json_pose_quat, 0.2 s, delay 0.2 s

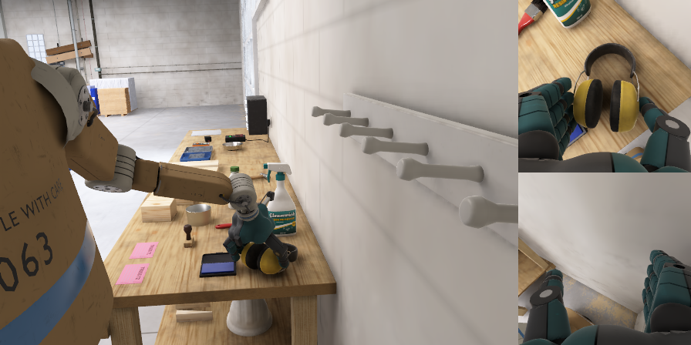R 388 -261 970, 73 47 -50, 48 -87 -12, 156, tips 0 -96 181, 43 93 184, 14 93 184, -14 93 184, -43 93 184. L 344 798 962, 19 46 -87, 79 -60 -14, 120, tips 0 76 181, 43 -70 184, 14 -70 184, -14 -70 184, -43 -70 184. Camera 291 -394 1519, 4 97 -25, 100 -6 -4
{"right": {"position": [0.388, -0.261, 0.970], "rotation": [0.175, -0.846, -0.184, -0.468], "gripper": 0.156, "thumb": [0.000, -0.096, 0.181], "index": [0.043, 0.093, 0.184], "middle": [0.014, 0.093, 0.184], "ring": [-0.014, 0.093, 0.184], "little": [-0.043, 0.093, 0.184]}, "left": {"position": [0.344, 0.798, 0.962], "rotation": [0.172, -0.873, -0.414, -0.193], "gripper": 0.120, "thumb": [0.000, 0.076, 0.181], "index": [0.043, -0.070, 0.184], "middle": [0.014, -0.070, 0.184], "ring": [-0.014, -0.070, 0.184], "little": [-0.043, -0.070, 0.184]}}

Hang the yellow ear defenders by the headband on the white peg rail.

{"right": {"position": [0.389, -0.260, 0.970], "rotation": [0.176, -0.846, -0.184, -0.469]}, "left": {"position": [0.343, 0.799, 0.966], "rotation": [0.164, -0.876, -0.408, -0.198], "gripper": 0.105, "thumb": [0.000, 0.048, 0.182], "index": [0.043, -0.059, 0.185], "middle": [0.014, -0.059, 0.185], "ring": [-0.014, -0.057, 0.185], "little": [-0.043, -0.059, 0.185]}}
